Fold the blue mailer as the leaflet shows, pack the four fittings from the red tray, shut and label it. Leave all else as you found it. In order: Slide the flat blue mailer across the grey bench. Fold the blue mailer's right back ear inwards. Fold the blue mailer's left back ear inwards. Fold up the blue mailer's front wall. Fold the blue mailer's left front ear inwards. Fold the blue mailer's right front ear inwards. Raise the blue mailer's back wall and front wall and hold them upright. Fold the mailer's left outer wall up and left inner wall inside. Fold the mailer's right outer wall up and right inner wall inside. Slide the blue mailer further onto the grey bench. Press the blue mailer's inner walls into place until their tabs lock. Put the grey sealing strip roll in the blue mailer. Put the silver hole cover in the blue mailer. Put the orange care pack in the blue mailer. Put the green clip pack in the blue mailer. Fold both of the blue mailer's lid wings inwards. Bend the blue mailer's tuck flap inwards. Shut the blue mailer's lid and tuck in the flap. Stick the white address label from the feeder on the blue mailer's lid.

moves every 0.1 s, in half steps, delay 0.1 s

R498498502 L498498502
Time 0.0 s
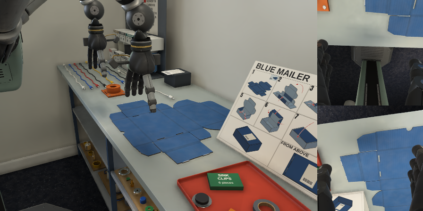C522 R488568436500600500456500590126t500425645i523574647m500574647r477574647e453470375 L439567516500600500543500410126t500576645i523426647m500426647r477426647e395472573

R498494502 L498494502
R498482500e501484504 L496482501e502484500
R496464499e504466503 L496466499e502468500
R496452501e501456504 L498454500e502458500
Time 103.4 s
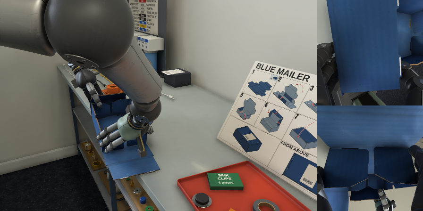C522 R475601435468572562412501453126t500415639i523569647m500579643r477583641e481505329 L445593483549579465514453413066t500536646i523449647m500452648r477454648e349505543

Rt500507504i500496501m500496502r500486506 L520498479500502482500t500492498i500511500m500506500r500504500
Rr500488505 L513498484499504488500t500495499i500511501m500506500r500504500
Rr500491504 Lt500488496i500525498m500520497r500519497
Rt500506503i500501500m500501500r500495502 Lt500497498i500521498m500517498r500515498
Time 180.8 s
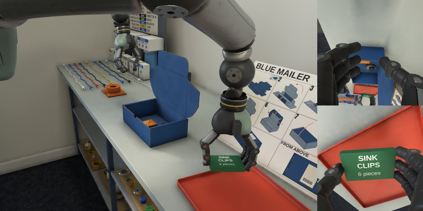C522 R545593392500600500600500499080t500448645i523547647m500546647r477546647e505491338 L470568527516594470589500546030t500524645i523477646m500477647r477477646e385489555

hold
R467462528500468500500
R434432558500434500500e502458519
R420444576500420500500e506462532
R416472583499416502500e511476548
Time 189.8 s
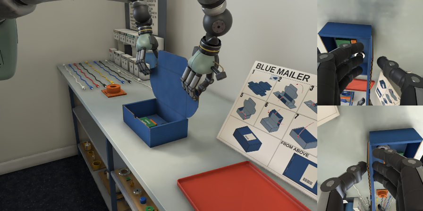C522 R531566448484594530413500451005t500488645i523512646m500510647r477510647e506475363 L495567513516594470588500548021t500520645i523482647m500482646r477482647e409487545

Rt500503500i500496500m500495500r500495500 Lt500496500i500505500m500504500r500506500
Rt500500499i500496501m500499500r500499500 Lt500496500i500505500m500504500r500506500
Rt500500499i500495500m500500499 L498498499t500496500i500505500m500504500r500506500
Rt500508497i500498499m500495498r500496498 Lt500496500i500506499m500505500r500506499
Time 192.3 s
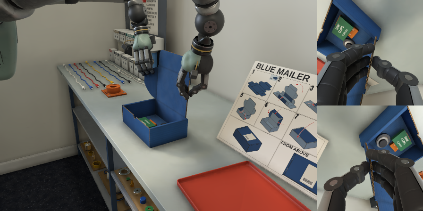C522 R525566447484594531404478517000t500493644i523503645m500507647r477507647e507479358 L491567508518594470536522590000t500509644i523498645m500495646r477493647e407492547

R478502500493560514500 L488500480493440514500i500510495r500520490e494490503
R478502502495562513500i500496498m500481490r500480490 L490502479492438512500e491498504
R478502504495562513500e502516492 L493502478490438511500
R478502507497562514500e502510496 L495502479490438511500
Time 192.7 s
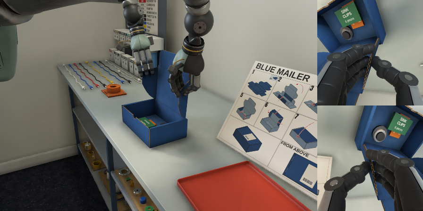C522 R520566449489593534424470558000t500493644i523502644m500507647r477509647e507483355 L490566503523593472491530595000t500509643i523499645m500494646r477492647e404491548

R482504509498562512500i500497499m500480490r500477489 L498504481491440509500t500476486i500508496m500514493r500523489
R484504514500560513500 L504504479489440508500
R484504523502552510500 L514504473491448504500
R484504530504542505500 L520504470494458499500t500477487r500524488
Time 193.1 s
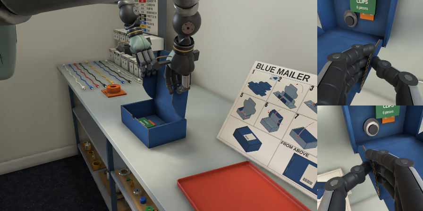C522 R517565452496593537459464584000t500494644i523502645m500508647r477509648e508485354 L491566498530593477451536579000t500508643i523498645m500494646r477491648e404494549

R488504523504524502500t500524485m500479488r500478488 L514504478496476498500
R495504504502504501500i500494497m500478488r500481490 L503504495498496499500i500512493r500519490
R505502478496476498500 L486504518504524502500
R514502460493452496500t500523486i500492496r500483491 L475502535508548502500i500511494m500516491r500517491
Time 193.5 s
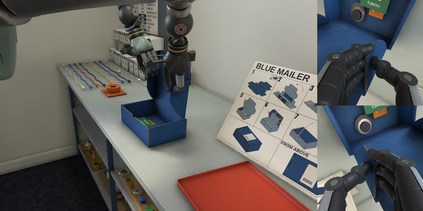C522 R515566455500592539468463587000t500494643i523504646m500508647r477505646e508487355 L493566495533592479443537573000t500507643i523498645m500493646r477496646e406495548

R518502464495442493500e497480496 L479502536510558498500i500509495r500519490
R518502473498440487500i500496498r500478488 L487504529511560497500t500479488i500507497r500522488
R518502478498438486500 L493502526512560495500
R516502481499444488500t500518491i500498499m500483492r500482492 L494502524512556495500t500484491i500504498m500512494r500519491
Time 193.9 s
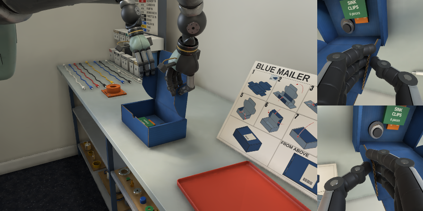C522 R519566449491593535431469565000t500494643i523503645m500508647r477509647e507484354 L490566502524593473481532593000t500507643i523500644m500493646r477492648e404493549

R511502488499466493500t500506498i500499500m500494498r500494498 L494502515507536495500t500494497i500502499m500504498r500506497
R504500493500488496500t500499500i500499500m500501500r500501500 L496500507t500501500i500500499m500499500r500499500
Ri500500499r500501500 Lr500499500
Rt500499499i500501499 Lt500501500i500499500r500499500
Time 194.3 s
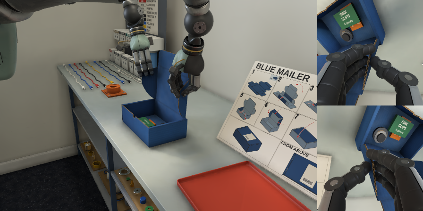C522 R520566448488594533417472549000t500493644i523503645m500510648r477510648e507482355 L489567504521594472502528596000t500509643i523499644m500491647r477490648e404492549

Rm500500499r500500499 Lm500499500
Rt500497499i500504500m500502499r500502499 Lt500503500i500496501m500497500r500498500
Rt500492500i500511501m500507499r500506499 Lt500507501i500489502m500494500r500494499
Rt500491501i500513502r500506499 Lt500509501i500485502m500495500
Rt500494502i500512503m500504500r500503500 Lt500506501i500487502r500497499
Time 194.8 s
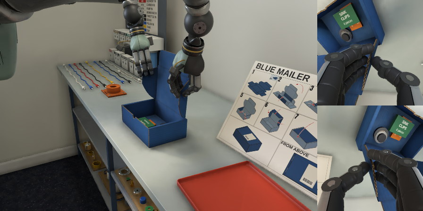C522 R521566447488594532417473549005t500490643i523507644m500512647r477513647e507482355 L489567505521594472502528596006t500512644i523495644m500488647r477487648e404492549

R496492498t500497501i500505502m500501500 L496492498t500502501i500494501r500500499
R499458497500498500500t500495501i500504501m500503500r500503500 L498458499500504500500t500504501i500496501m500496500r500498500
R502426496501492498500t500492500i500506500m500506500r500506500 L499426502503508499500t500507501i500494501m500493500r500494500e503448495
R507430490504476493500t500489500i500509500m500509500r500509500 L494430511505524494500t500510500i500491500m500490500r500490500e496442495
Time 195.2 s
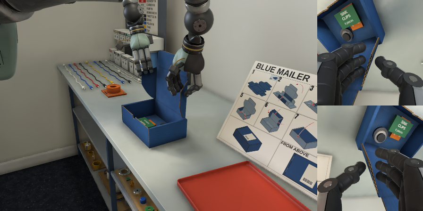C522 R521563447488594532417472549016t500483645i523517647m500517647r477517647e507480354 L489563504521594472503528596015t500518645i523484646m500485647r477484647e404490548

R512456481505458487500t500488500i500511500m500511500r500511500 L490456520506542488500t500512500i500489500m500489500r500489500e490458497
R522478475507442483500t500488500i500511500m500512500r500512500 L491478531508558484500t500512500i500488500m500488500r500488500e488476501
R526492475510432480500t500489500i500510500m500511500r500510500 L493492535512568481500t500511500i500489500m500489500r500489500
R523500490513428480500m500507500 L504500527511572479500
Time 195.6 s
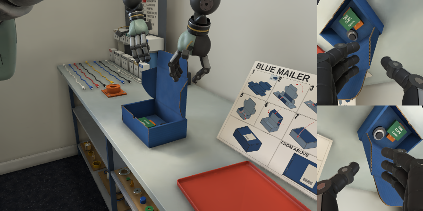C522 R524552444487594532404479521039t500471645i523528647m500528647r477528647e505474352 L488552509520593471533522592039t500529645i523473647m500473647r477473647e401480548

R520502506513428480500e499482529 L516502513511572479500
R519502516511428479500 L522504505511572479500
R516502517510432480500 L523502503510568480500
R508502511508458488500 L514500503506540488500
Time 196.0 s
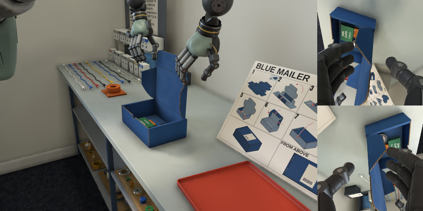C522 R529553444483593533406495465053t500464645i523534647m500534647r477534647e505470356 L491553513518593468579505561053t500536645i523466646m500466647r477465647e403478547

L504500500503514495500
hold
hold
L496498498
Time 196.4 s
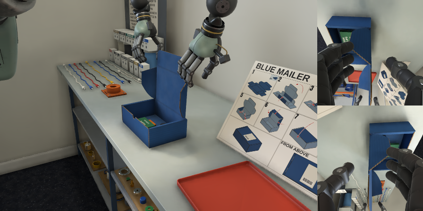C522 R530553446482593533414501449053t500464645i523534647m500535647r477534647e505469358 L493554513518593467589499545053t500536645i523466646m500465647r477465647e406477546

hold
R498500504497484496500 L502500496505514498500
R495502509493458487500 L506502489513542498500
R493504514490440481500 L509504487519560498500
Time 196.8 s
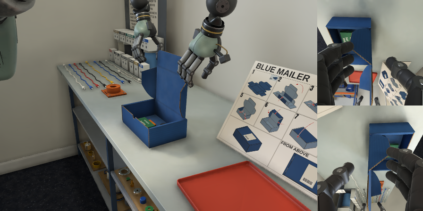C522 R530553446481593531417502445053t500464645i523534647m500535647r477534647e505469360 L493554513517593468591498541053t500536645i523465646m500465647r477465647e406477545

R494504515490436481500 L512504486521564499500e563462447
R494504515490434481500 L510504485522566498500
R493504514490434481500e484484570 L508502484522568498500
R488504514490434481500e485494564 L507504483523566499500
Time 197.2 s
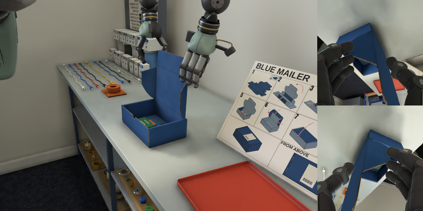C522 R530555449484597516452506412053t500464645i523534647m500535647r477534647e502462375 L496555511505597477600494494053t500536645i523465646m500465647r477465647e418470535

R490504515490432481500e484496557 L509504482522566498500
R492508512491438482500e485496551 L508508484520562497500
R493516510492448485500e491506538 L507516486517552498500
R492532507495464488500t500501500i500499500m500499500r500499500e502522526 L501530489513536498500t500499500i500501500m500501500r500501500
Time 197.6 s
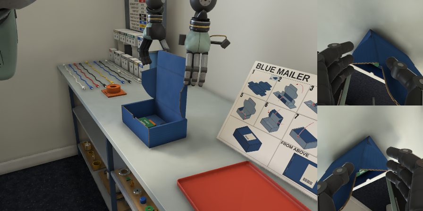C522 R528556452493600503501503400053t500464645i523534647m500535647r477534647e498460386 L498557508499600492584497446053t500536645i523465646m500465647r477465647e427464525

R492550503498484495500e510534516 L497550492507518499500
R489546499498506504500 L495546493498496504500t500497500i500503500m500503500r500503500
R485520499500526513500t500506499i500497499m500497499r500497499 L492520489489474508500t500494499
R482502500502540519500t500512498i500494499m500494499r500494499 L490502488484460510500t500498500i500501500m500501500
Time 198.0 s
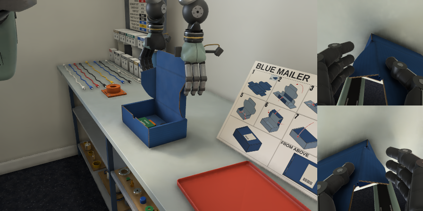C522 R527565453496600499514500401052t500464645i523534647m500534647r477533647e500465390 L498566506497600497575500434051t500535645i523466646m500466647r477466647e430467522

R483504498500546522500t500519495i500490498m500490498r500489498 L489504486481454510500t500498500i500501500m500501500
R487502500501546523500t500522494i500489498m500489498r500488498 L493502487478452511500t500494499i500503499m500503499r500504499
R487502502504546527500t500512496i500494499m500494499r500492498 L495504488474454511500t500488497i500506499m500506499r500507499
R488502505509542530500t500499500i500501500m500501500r500499500 L498502487470458509500t500484495i500509498m500509498r500510498
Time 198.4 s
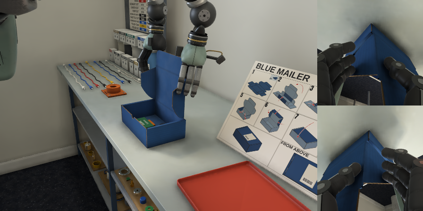C522 R524566453481598504483501402028t500479642i523525645m500525645r477526646e502471387 L497566503493598482592499462046t500532645i523468646m500468646r477467647e429473526

R487502507512538533500t500490503i500505501m500505501r500504501 L498502486467462508500t500489497i500506499m500506499r500508498
R486502511516536535500t500493503i500502501m500502501r500501501 L501502485463464506500t500495499i500503500
R486504513518534534500t500495502i500501501m500501501 L504502484461464502500t500499501i500503500m500503500r500507499
R486504513520534531500t500496502i500499501m500499501r500500501 L506502480462466500500r500509499
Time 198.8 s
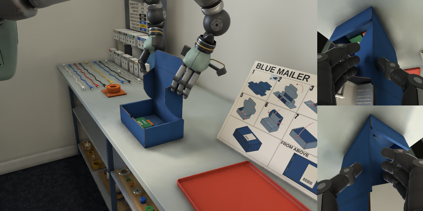C522 R521566456461590521454501411031t500477643i523526645m500526645r477529646e506480380 L497567500496590456600500491026t500519641i523476645m500476645r477472646e425482533

R487504516521536529500t500501501m500500501r500498500 L506504480464466499500t500498500m500503500r500506499
R488504514518532525500t500509498i500496499m500496499r500494498 L507502481470468498500t500492497i500505499m500505499r500506499
R491502513516528517500t500519494i500491498m500491498r500488497 L507502483476472494500t500496499i500501500m500501500r500501500
R490500515516524513500t500518493r500488497 L507500486480476494500t500496499i500501500m500501500r500502500
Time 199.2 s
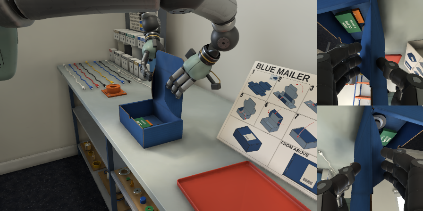C522 R519567460451575544433500425031t500477644i523525646m500525646r477529647e509493368 L500568496510575435599500516021t500518642i523479645m500479645r477477645e416494542

R491500513514522512500t500518492i500491497m500491497r500488497 L506500488482478495500
R493500510511518510500t500508496i500496498m500494498r500492498 L506500489487482495500t500496499i500502500m500503500r500504500
Rt500510497i500490498m500488497r500490498 Lt500494498i500504499m500505499r500505499
R497498501t500506499m500491498r500493499 Lt500493497i500504499r500506498
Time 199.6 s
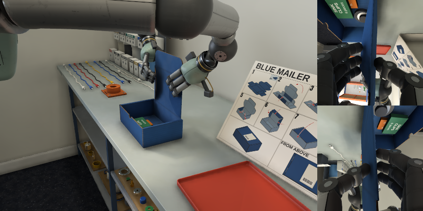C522 R518567463453566558422500438006t500493638i523517644m500517644r477517644e509502358 L502568493524566429595500532018t500515641i523480645m500479645r477478645e407503547

Rt500503500i500493499m500494499r500496500 Lt500495499i500505500m500506499r500507499
Rt500504499 Lt500498501r500504500
Rt500507498i500493498m500494499r500495499 Lt500498500i500504500m500505499r500503500
Rt500506499i500494499 L496498498500502500500t500495499i500504499m500505499r500504499
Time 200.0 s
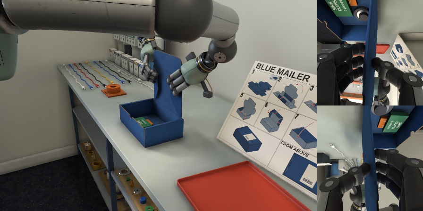C522 R518567463453566559422500438003t500493640i523514644m500514644r477514644e509502358 L502568493525565429594500533010t500510640i523484645m500483645r477485644e407503547

R500496496498496499500t500505499m500495499r500496499 L496498500502504501500t500492497i500505499m500506499r500505499
R501496494497494496500t500502499i500497499m500497499r500498499 L496498503504506502500t500496498i500503499m500503499r500502499
R501498494497494496500t500500499i500500499m500500499r500500499 L495498504504506500500t500497500i500504499m500504500r500502500
R500500491496494498500t500501498i500499499m500499499r500499499 L493498505504506500500t500499500i500502499m500502500r500500501
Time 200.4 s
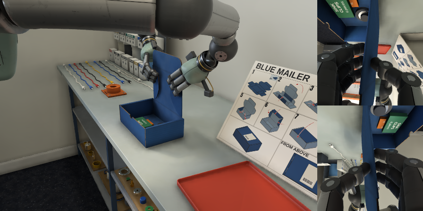C522 R518567463453567557423501436004t500492641i523514645m500513645r477513644e509501359 L502568493522566429595500530006t500509640i523485645m500485645r477489644e409502546

R500498491496494495500i500500499m500500499r500501500 L493498505506506501500t500500499i500500499m500500499r500499500
R499496493496494495500t500502499r500499500 L495498504505506503500t500500499i500499500m500499499
R499498493496494498500t500502499i500501500m500501500r500500501 L495498504504506502500
R501498494496494498500t500499499i500504500m500503500r500503500 L495496504504506500500t500499499i500501500
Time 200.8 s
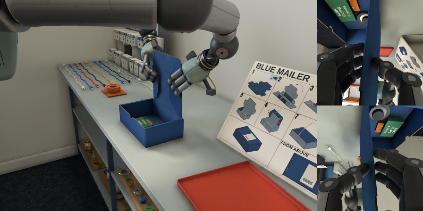C522 R519567462452570553426501433006t500490641i523514644m500514644r477514644e509498361 L501568494519569430597500526008t500510641i523485645m500485645r477488644e411500545

R501498494497494496500t500491501i500509501m500509501r500508500 L494498503504506500500i500501500
R499498493497494496500t500494501i500504501m500505501r500504500 L494498503504506502500t500502500i500497500m500496500r500497500
R498496495497494496500t500489502i500506501m500506501r500506500 L494498503505506503500t500510501i500491500m500490501r500490501
R501496494495490493500i500503501m500503501 L494498503511510501500t500507501i500494500m500494501r500493501
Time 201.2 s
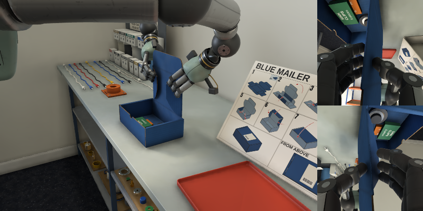C522 R519567460451572550429500429018t500485641i523520645m500520645r477522645e509496364 L500568495515571431598500521011t500512641i523484645m500484645r477486644e413497544

R503496490489484487500t500487502i500507501m500506501r500508501 L492498507515516501500t500512502i500493501m500494501r500491501
R506496485483474480500t500492502r500507501 L491496513524524501500t500510502i500497501r500494501
R508494480479464471500t500491502i500508501m500508501r500510501 L488494519536534501500t500513502i500494501m500494501r500491501
R511492479478458464500t500495501i500505500m500505500r500504500 L489490521543542500500t500507502m500495501r500492501
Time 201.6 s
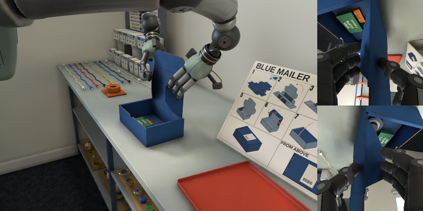C522 R520567458452579538439501421034t500474644i523526646m500525646r477528646e509489371 L499568498506579439600499509030t500523643i523476646m500476646r477475646e418491540

R513490480478456459500t500493500i500507500m500507500r500504500 L490490520547544497500t500507502i500492501m500492501r500490501
R515490476482458461500t500496500i500504500m500504500r500501500 L489490521543542495500i500495500m500495500r500496500
R517488473485460463500t500495500i500505500m500505500r500502500 L485488528538540493500t500505500i500494500m500494500r500498500
R526482455491472475500r500502500 L476482546528528494500r500501500e498456487
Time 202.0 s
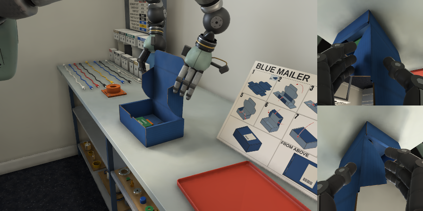C522 R524566453470594512467501405047t500468644i523533646m500532646r477534646e504475384 L496566504493594468597499477045t500532645i523469647m500469647r477465647e427477530

R539472430495488488500i500502500m500502500r500501500 L461474570513514498500t500504500m500497500e474464511
R535474433 L462476564m500499500
R516488465 L479488532
hold
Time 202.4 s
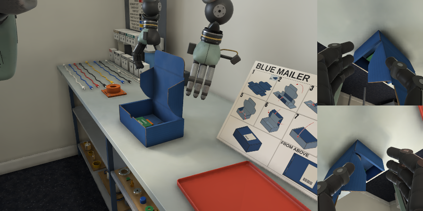C522 R532561441480598504480500402052t500465644i523535646m500535646r477535646e503468378 L490562517493598480593500464053t500535645i523466646m500465646r477466647e422469532

R498500499
Lr500499500
R493488501508510502500t500503500i500497500m500497500r500497500 L507508499493506487500t500496500i500503500m500503500r500504500
R487472504523530503500t500507500i500493500m500493500r500494500 L525530504478518468500t500493500i500507500m500507500r500507500
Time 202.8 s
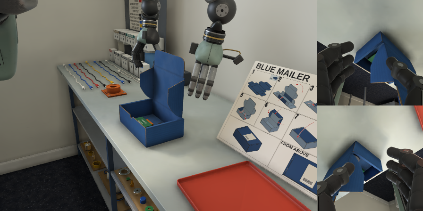C522 R532561440480598504480500402052t500465644i523535646m500535646r477535646e503468378 L490562518492598480593500464053t500536645i523466646m500465646r477466647e422469532

R482460504533544506500t500510500i500490500m500490500r500490500 L537546510468526454500t500490500i500510500m500510500r500510500
R479458505537548508500t500511500i500489500m500489500r500489500 L543548513464528448500t500494500i500505500m500505500r500505500
R481458506538548509500t500507500i500493500m500493500r500493500 L542550515462528447500t500494500i500505500m500505500r500505500
R481458506538546509500t500507498i500497499m500496499 L542550515464528448500t500496499i500501500m500501500r500502500
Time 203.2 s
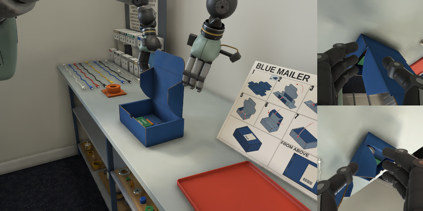C522 R529554442481593531452519414036t500473645i523526646m500526647r477526646e505472355 L498570519515590459581465453038t500529645i523473646m500473647r477474647e412481543

R480458508537546508500t500500501i500499500m500499500r500500501e480536400 L538552504469524455500t500489497i500506499m500506499r500506499
R480458508537548508500t500502500i500497500m500497500r500497500 L532556483475516465500t500498500i500502500m500502500r500502500
R474460525530536502500t500504499i500498500m500498500 L525558457484508478500t500495499i500503500m500503500r500503500
R463462555517520493500t500517494i500492498m500491498r500491497 L520562436494504490500t500503501i500500501m500500501r500499500
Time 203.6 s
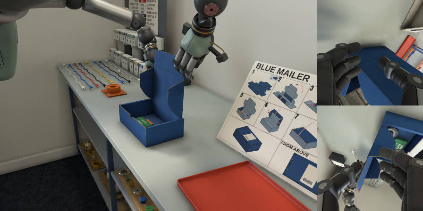C522 R525544444493580560425535445028t500477645i523523646m500522646r477523647e501481331 L507582519532570436555431452027t500522644i523477646m500477646r477478646e411498545

R454462580508508488500t500501500i500499500m500498500r500498500 L517560428r500499500
R451464590503502486500t500502500i500498500m500498500r500498500 L513554432
R448478588501502489500t500508498i500494499m500495499r500494499e520472583 L507542443
R442500585t500496502i500500501m500502501r500501501e519482584 L501526455
